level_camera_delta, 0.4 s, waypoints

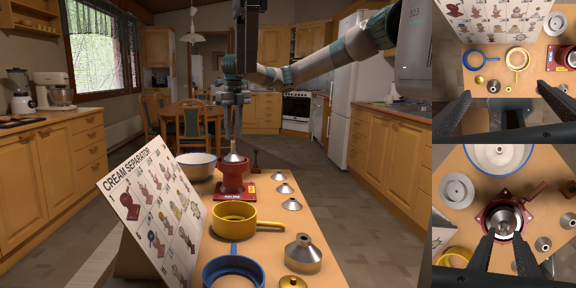R 63 223 1034, 0 100 0, 84 0 54, 34. L 69 -14 681, 0 100 0, -6 0 100, 128. Base. Camera 449, 0 24 97, 100 1 0

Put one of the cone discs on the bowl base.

R560502461500468500500 L500500500500500500500 B500500500
